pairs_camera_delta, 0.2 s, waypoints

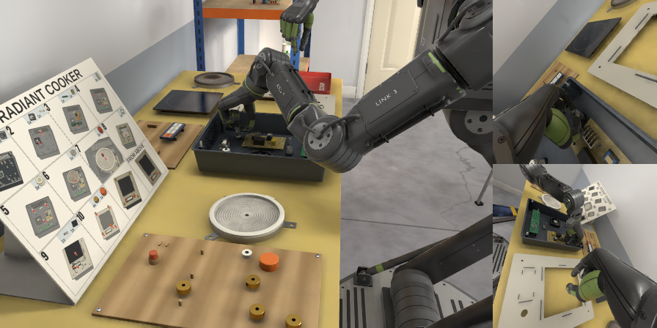R 149 -334 1276, -1 88 47, -68 34 -65, 6, tips 15 32 125, 16 61 125, 6 43 74, -10 41 66, -22 39 59. L -24 -86 1173, 0 88 47, 87 23 -43, 5, tips 18 -32 107, 18 -60 108, 6 -45 63, -10 -43 56, -22 -41 51. Base. Camera 506, 0 -88 -47

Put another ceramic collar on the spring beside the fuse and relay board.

R: position x=+0 y=+0 z=+0 rotation rx=+0.1 ry=+0.0 rz=+0.0 grip=+1 thumb thumb_x=+0 thumb_y=+0 thumb_z=+0 index index_x=+0 index_y=+0 index_z=+0 middle middle_x=+0 middle_y=+0 middle_z=+0 ring ring_x=+0 ring_y=+0 ring_z=+0 little little_x=+0 little_y=+0 little_z=+0 | L: position x=+0 y=+0 z=+0 grip=-5 thumb thumb_x=+0 thumb_y=-2 thumb_z=-1 index index_x=+1 index_y=+3 index_z=-1 middle middle_x=+0 middle_y=+0 middle_z=+1 ring ring_x=+0 ring_y=+1 ring_z=+0 little little_x=+0 little_y=+0 little_z=+0
